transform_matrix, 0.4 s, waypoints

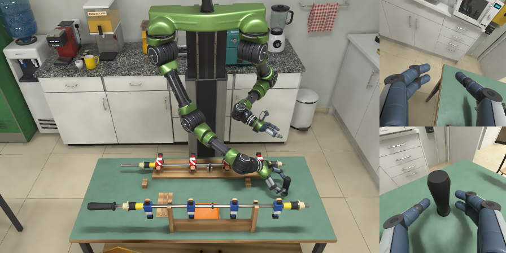R 520 358 906, 43 75 -50, 87 -50 0, 48, tips 0 -33 145, 12 32 147, -12 32 146. L 232 376 987, 6 88 -47, 97 7 25, 47, tips 0 33 145, 12 -32 147, -12 -31 147. Base. Camera 1457 -32 2022, -78 -4 -62, -2 100 -3
right matrix: 0.249 0.868 0.429 0.520 0.434 -0.496 0.752 0.358 0.866 -0.001 -0.500 0.906; gripper: 0.048; thumb: 0.000 -0.033 0.145; index: 0.012 0.032 0.147; middle: -0.012 0.032 0.146
left matrix: -0.248 0.967 0.056 0.232 0.465 0.069 0.883 0.376 0.850 0.245 -0.467 0.987; gripper: 0.047; thumb: 0.000 0.033 0.145; index: 0.012 -0.032 0.147; middle: -0.012 -0.031 0.147
base: 0.000 0.000 0.000

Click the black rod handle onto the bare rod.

right matrix: 0.248 0.868 0.430 0.522 0.435 -0.496 0.752 0.361 0.866 0.000 -0.500 0.903; gripper: 0.046; thumb: 0.000 -0.031 0.145; index: 0.012 0.029 0.147; middle: -0.012 0.029 0.146
left matrix: -0.248 0.967 0.056 0.232 0.463 0.068 0.884 0.376 0.851 0.245 -0.465 0.987; gripper: 0.048; index: 0.012 -0.032 0.146; middle: -0.012 -0.032 0.147
